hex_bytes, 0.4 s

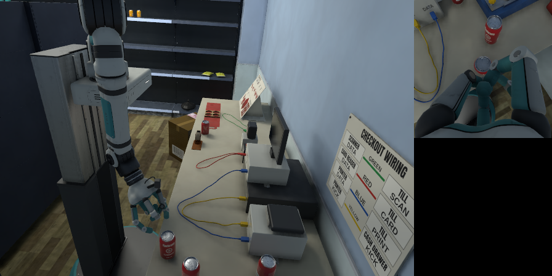R -120 624 596, 53 76 -36, -84 52 -14, 36, tips 0 17 121, 19 -10 106, 23 31 147, 14 -17 88, -37 -12 146. Base. Camera 760, 2 46 89, 100 -5 0

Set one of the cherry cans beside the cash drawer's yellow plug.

80F80580B73D78A658C41800800800800800800800800800800800800800800800800800800
